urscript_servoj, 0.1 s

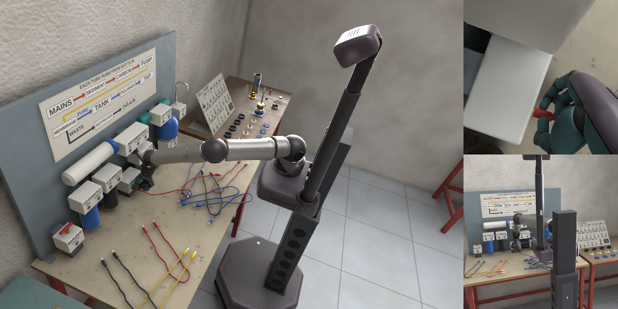R joints -39 86 -46 54 -120 -44 -81, 715 230 57, 36 59 -73, -4 -77 -64, 2, tips 13 36 105, 18 61 109, 6 45 62, -10 43 56, -22 42 51. Torso joints 778. Base. Camera 38 1081 1161, 20 -76 -62, -92 -36 14
servoj([-0.6833, 1.4983, -0.8093, 0.9489, -2.0977, -0.7632, -1.4054])
rq_move(250)
set_thumb([0.013, 0.036, 0.105])
set_index([0.018, 0.061, 0.109])
set_middle([0.006, 0.045, 0.062])
set_ring([-0.010, 0.043, 0.056])
set_little([-0.022, 0.042, 0.051])
set_torso([0.778])
set_base([0.000, 0.000, 0.0000])

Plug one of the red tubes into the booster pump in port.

servoj([-0.7577, 1.4809, -0.8189, 1.0579, -2.0661, -0.6729, -1.3398])
rq_move(229)
set_thumb([0.016, 0.029, 0.106])
set_index([0.018, 0.066, 0.108])
set_middle([0.006, 0.044, 0.067])
set_ring([-0.010, 0.041, 0.060])
set_little([-0.021, 0.040, 0.053])
